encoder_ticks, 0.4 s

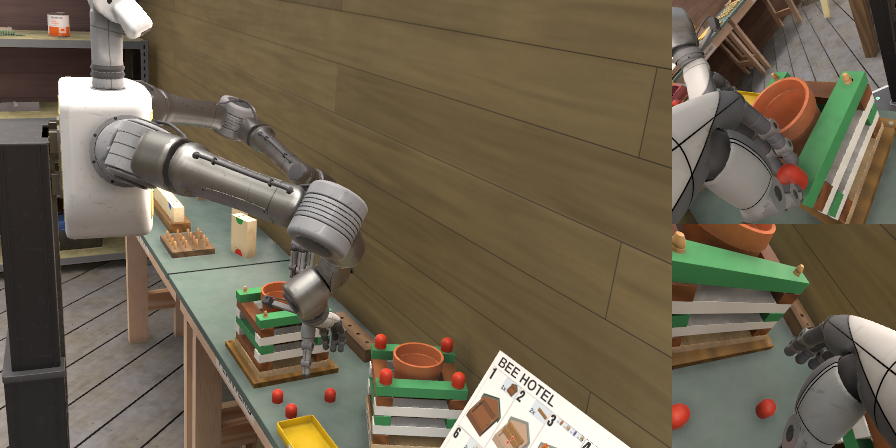R joints 66 65 -102 116 -153 27 -122, 464 -202 114, 0 -1 -100, 71 70 0, 104, tips 8 -15 130, 25 117 132, 7 117 133, -11 118 128. L joints 67 49 -81 108 108 -53 -62, 511 85 189, 0 0 -100, 50 86 0, 17, tips 15 -32 134, 25 -65 136, 7 -65 135, -12 -60 132. Torso joints 894. Camera -37 -1546 926, 34 88 -33, 94 -34 7
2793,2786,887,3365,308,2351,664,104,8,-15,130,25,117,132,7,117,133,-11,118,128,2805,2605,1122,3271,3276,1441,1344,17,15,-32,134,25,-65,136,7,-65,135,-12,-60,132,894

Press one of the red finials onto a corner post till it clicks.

2794,2786,887,3365,308,2351,664,104,8,-15,130,25,117,132,7,117,133,-11,118,128,2803,2603,1121,3270,3273,1442,1344,2,16,-47,130,24,-55,133,7,-60,133,-12,-60,132,894
